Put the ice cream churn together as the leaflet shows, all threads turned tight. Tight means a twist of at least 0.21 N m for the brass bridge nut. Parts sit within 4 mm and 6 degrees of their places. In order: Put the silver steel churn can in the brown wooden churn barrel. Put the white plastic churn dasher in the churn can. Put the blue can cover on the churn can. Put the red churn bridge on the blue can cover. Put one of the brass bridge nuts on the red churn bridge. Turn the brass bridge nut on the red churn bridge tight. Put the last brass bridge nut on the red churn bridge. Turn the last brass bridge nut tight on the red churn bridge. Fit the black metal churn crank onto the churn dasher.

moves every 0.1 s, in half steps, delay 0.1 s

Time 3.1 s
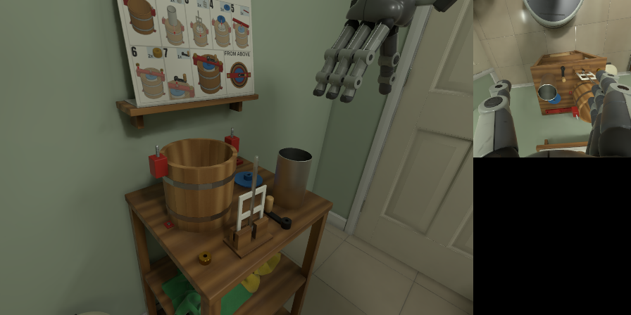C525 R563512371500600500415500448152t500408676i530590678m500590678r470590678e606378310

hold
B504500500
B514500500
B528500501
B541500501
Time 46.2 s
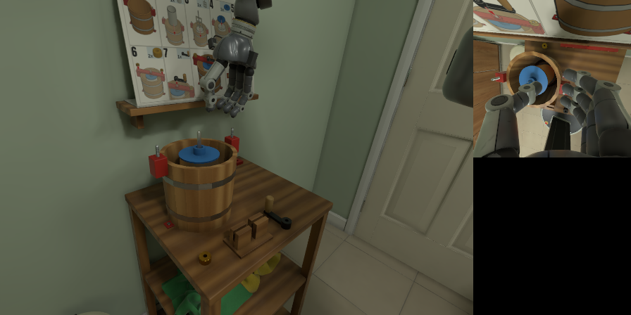C525 R491534411470595498568523570038t500468675i530529678m500530678r470529678e538397349

R540550564498516540500e527540596
R538562563500516540500e537554609
R536568561506508540500e539568609
R532574557516496537500
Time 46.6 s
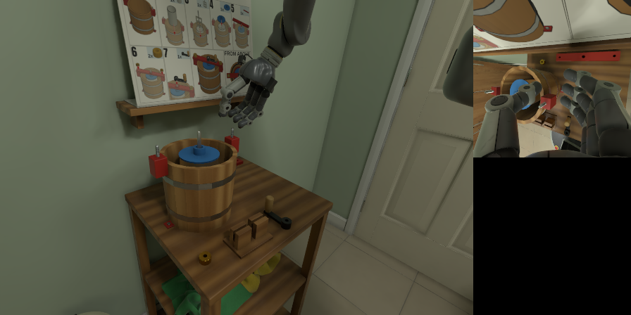C525 R500547427441581501565546561038t500468675i530529678m500530678r470529678e546410375

R528578558525486532500
R526584562537476527500
R526590564546468524500
R526592564554462517500
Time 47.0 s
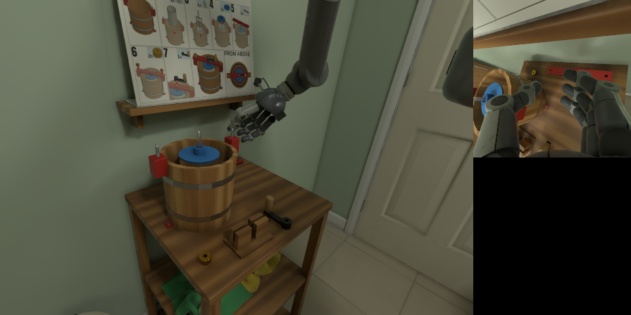C525 R505561439426567507547545576038t500468675i530529678m500530678r470529678e552426391

R522588564555460513500
R508578562549466509500
R495568557539474504500
R481552550522486500500
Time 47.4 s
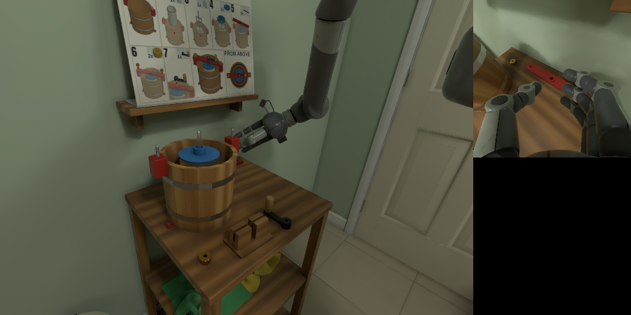C525 R509580453417556508519515597038t500468675i530529678m500530678r470529678e562453404

R476538541510496499500
R477528528504500498500e485542491
R484520520e485530491
R489508509e496510496
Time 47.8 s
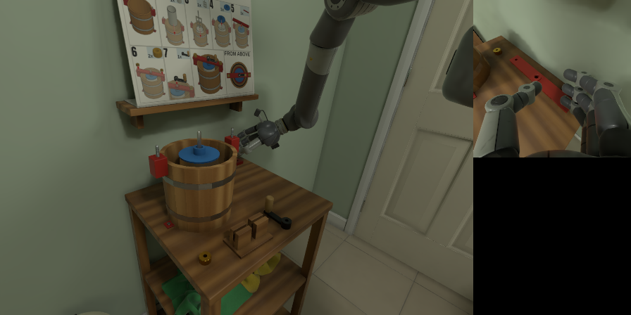C525 R505589462417555507511504599038t500468675i530529678m500530678r470529678e562467404

hold
hold
hold
hold
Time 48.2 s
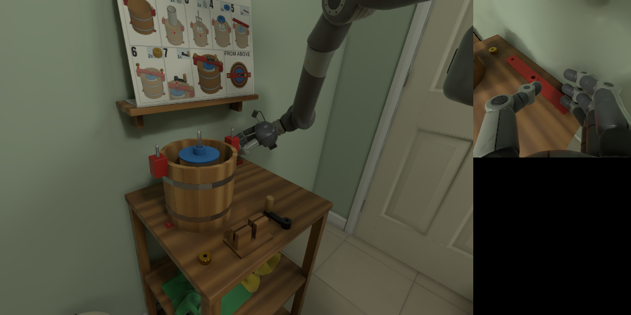C525 R504590463417555508512504599038t500468675i530529678m500530678r470529678e561468404

R500508500
R500516502
R500520500
R502520500
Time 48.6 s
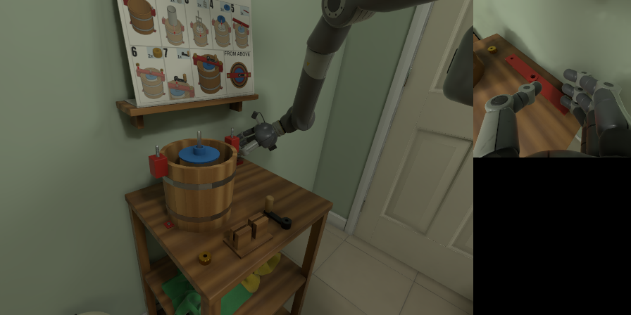C525 R504591464417555508512504599038t500468675i530529678m500530678r470529678e562470404

R502518500
R502514500
R511514491500500498500r500502501
R523514484
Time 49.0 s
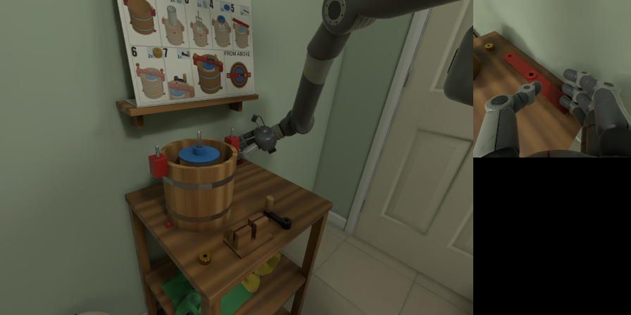C525 R504594464417555508512503599038t500468675i530529678m500530678r470528677e563474404

R536514474
R539510472
R541510468
R539510466
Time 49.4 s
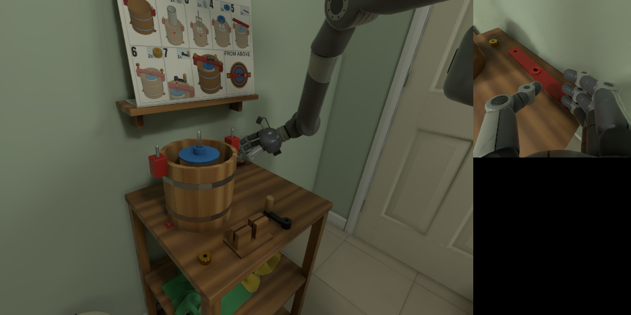C525 R509594460417555509512502599038t500468675i530529678m500530678r470531678e564471405

R539510466r500497500e506492503
R539510464
R537510462r500495499
R537510462
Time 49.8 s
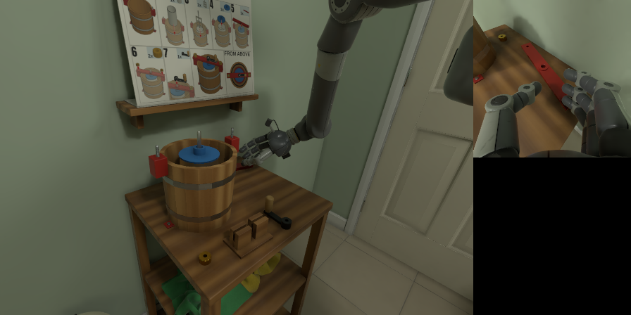C525 R516594454417555509512502599038t500468675i530529678m500530678r470533679e566467406

R537510462r500494499
R534510461r500493499
R534510459
R532510459
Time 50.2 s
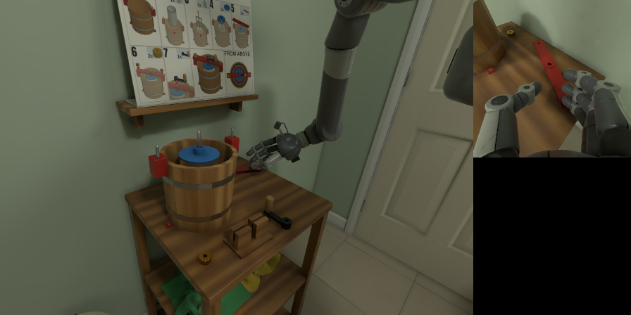C525 R523594447417555509512502599038t500468675i530529678m500530678r470532679e569464407

R532510457r500493498
R530510457
R530510457r500492498e504500504
R528508457
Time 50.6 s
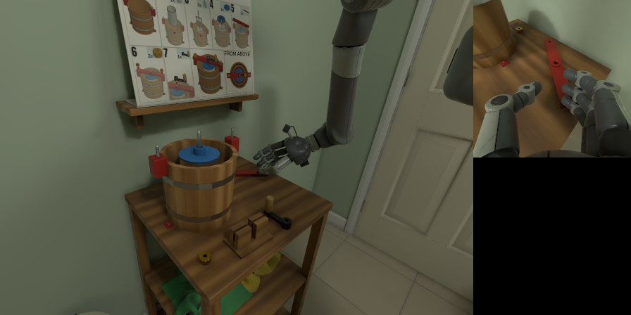C525 R529594439417555510512502599038t500468675i530529678m500530678r470531678e572462408

R522508462
R517508468
R514508475r500496500
R510506479
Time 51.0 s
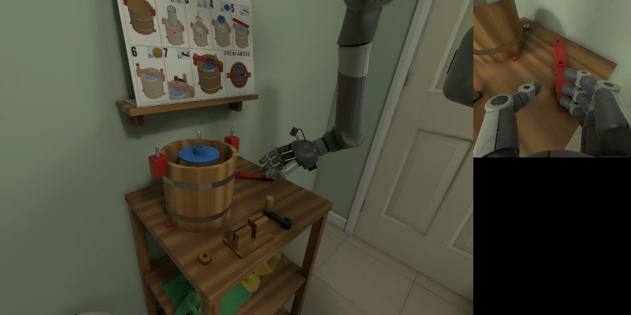C525 R534595432417555509512502599038t500468675i530529678m500530678r470528677e573461409

R507496485r500496500
R505484491
R502474498r500498499
R500472500r500502500
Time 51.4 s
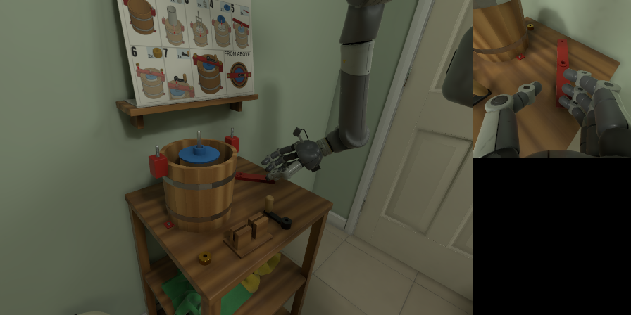C525 R535592429417556508512503599038t500468675i530529678m500530678r470525678e574457409

R498482500r500504500
hold
hold
hold
